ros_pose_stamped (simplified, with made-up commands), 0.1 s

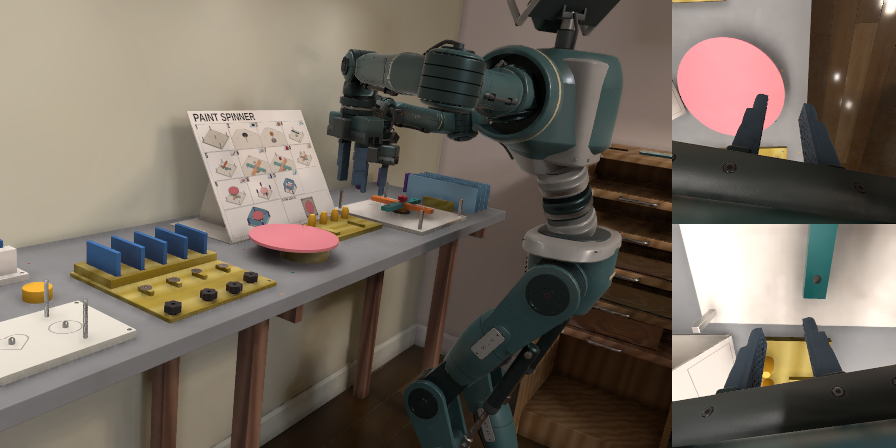R 441 19 82, -1 0 -100, -97 -26 1, 37. L 284 379 179, 0 -1 -100, -97 26 0, 32. Base. Camera -350 1370 389, 53 -81 -25, -81 -57 10
right_pose: {position: {x: 0.4415, y: 0.0192, z: 0.0820}, orientation: {x: 0.793, y: -0.609, z: -0.003, w: 0.003}}
right_gripper: {position: 0.0367}
left_pose: {position: {x: 0.2844, y: 0.3794, z: 0.1785}, orientation: {x: 0.609, y: -0.793, z: 0.002, w: 0.001}}
left_gripper: {position: 0.0318}
base: {forward: 0.0000, left: 0.0000, turn_left: 0.000}

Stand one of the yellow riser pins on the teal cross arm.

right_pose: {position: {x: 0.4553, y: 0.0703, z: 0.0790}, orientation: {x: 0.839, y: -0.545, z: -0.001, w: -0.001}}
left_pose: {position: {x: 0.2844, y: 0.3795, z: 0.1784}, orientation: {x: 0.609, y: -0.793, z: 0.003, w: 0.002}}
base: {forward: 0.0000, left: 0.0001, turn_left: 0.000}
